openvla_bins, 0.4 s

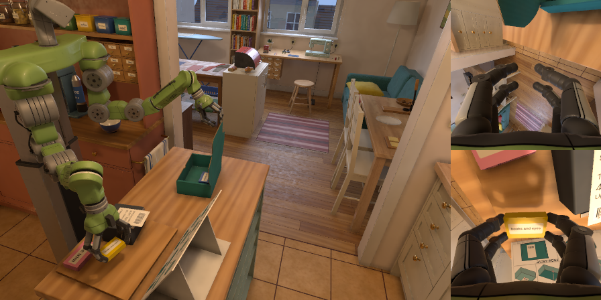R -346 297 870, 9 89 45, 51 -43 75, 64, tips 18 -40 146, 18 40 146, -18 40 147, -18 -40 146. L -45 -145 1439, 54 77 35, -83 41 39, 26, tips 18 21 147, 18 -21 147, -18 -21 147, -18 21 147. Base. Camera 808, 3 -86 -51

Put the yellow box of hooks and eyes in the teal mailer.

152 83 165 128 119 123 99 128 128 128 128 128 128 128 128 128 128 128 128 128 128 128 128 128 128 54 128 128 128 128 128 128 128 128 128 128 128 128 128 128 128
